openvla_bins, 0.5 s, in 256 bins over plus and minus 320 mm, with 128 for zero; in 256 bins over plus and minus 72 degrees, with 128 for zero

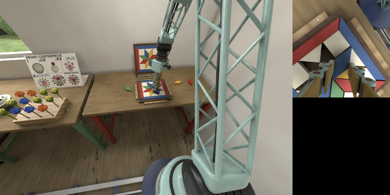R 86 -93 858, -9 76 65, -60 48 -64, 37. Base. Camera 652, 0 -67 -75

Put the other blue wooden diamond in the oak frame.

127 129 128 128 127 128 0 128 128 128
